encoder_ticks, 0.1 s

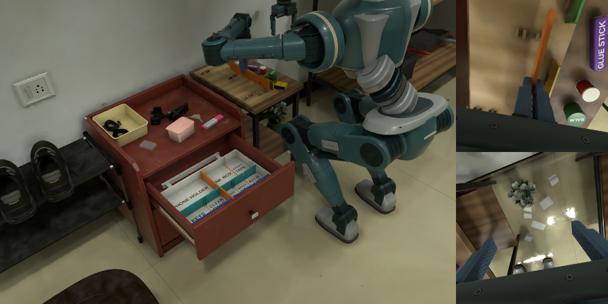R joints 91 16 -98 53 -84 85 -143, 604 -130 598, -1 0 -100, -1 -100 0, 110. L joints 80 46 -88 101 82 -87 61, 464 200 560, 0 0 -100, 9 -100 0, 4. Torso joints 52. Base. Camera -805 1071 1386, 66 -40 -64, -56 -83 -7
3088,2225,933,2648,1089,3017,423,110,2962,2566,1048,3197,2985,1063,2740,4,52,0,0,2048

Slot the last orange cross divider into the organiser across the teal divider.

3088,2225,933,2649,1089,3017,424,110,3008,2605,1071,3235,3030,1017,2669,0,52,0,0,2048
